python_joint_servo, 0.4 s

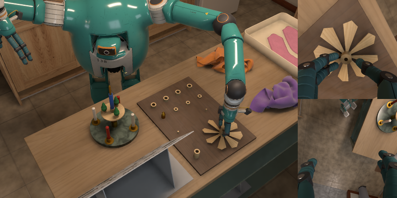R joints 135 96 -81 104 124 -115 -6, 351 -344 369, 0 0 -100, 64 77 0, 126, tips 0 -75 146, 12 74 147, -12 74 147. L joints 100 73 -100 67 -69 74 -1, 556 440 56, -1 0 -100, 98 -21 -1, 36, tips 0 27 145, 12 -26 146, -12 -26 146. Torso joints 460. Base. Camera 1303 39 1115, -66 8 -74, 12 99 0
right.servo_j([2.356, 1.672, -1.417, 1.817, 2.156, -2.013, -0.103])
right.gripper.move(0.126)
right.move_thumb(0.000, -0.075, 0.146)
right.move_index(0.012, 0.074, 0.147)
right.move_middle(-0.012, 0.074, 0.147)
left.servo_j([1.752, 1.279, -1.754, 1.174, -1.211, 1.295, -0.021])
left.gripper.move(0.036)
left.move_thumb(0.000, 0.027, 0.145)
left.move_index(0.012, -0.026, 0.146)
left.move_middle(-0.012, -0.026, 0.146)
torso.move(0.460)
base.move(0.000, 0.000, 0.000)

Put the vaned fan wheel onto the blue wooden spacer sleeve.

left.servo_j([1.726, 1.270, -1.754, 1.171, -1.214, 1.268, -0.023])
left.gripper.move(0.030)
left.move_thumb(0.000, 0.024, 0.145)
left.move_index(0.012, -0.023, 0.146)
left.move_middle(-0.012, -0.023, 0.146)
